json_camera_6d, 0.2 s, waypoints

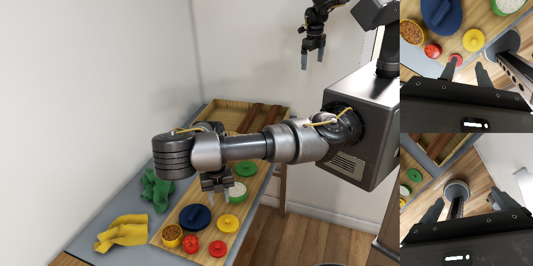R 509 -318 1359, 12 83 54, 78 -42 47, 110. L 69 237 1061, 12 83 55, 99 -17 3, 44. Base. Camera 961, -12 -83 -54
{"right": {"position": [0.509, -0.318, 1.359], "rotation": [-0.615, -0.368, 0.697, 0.779, -0.416, 0.469], "gripper": 0.110}, "left": {"position": [0.069, 0.237, 1.061], "rotation": [-0.117, -0.536, 0.836, 0.985, -0.167, 0.031], "gripper": 0.044}, "base": [0.000, 0.000, 0.000]}

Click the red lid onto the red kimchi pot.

{"right": {"position": [0.510, -0.318, 1.360], "rotation": [-0.615, -0.368, 0.697, 0.780, -0.416, 0.469], "gripper": 0.110}, "left": {"position": [0.063, 0.290, 1.052], "rotation": [-0.057, -0.545, 0.836, 0.992, -0.127, -0.016], "gripper": 0.044}, "base": [0.000, 0.000, 0.000]}
